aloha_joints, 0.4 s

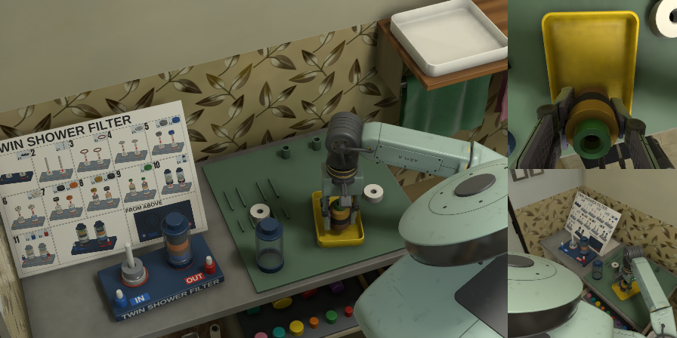R joints 90 103 -71 123 -68 98 -103, 561 -160 54, 0 0 -100, -64 -77 0, 42. Torso joints 605. Base. Camera -268 741 1443, 55 -44 -71, -66 -75 -3
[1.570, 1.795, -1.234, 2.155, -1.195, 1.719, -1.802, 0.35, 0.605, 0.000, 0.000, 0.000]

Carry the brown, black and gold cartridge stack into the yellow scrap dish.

[1.573, 1.768, -1.279, 2.182, -1.240, 1.691, -1.794, 0.28, 0.605, 0.000, 0.000, 0.000]
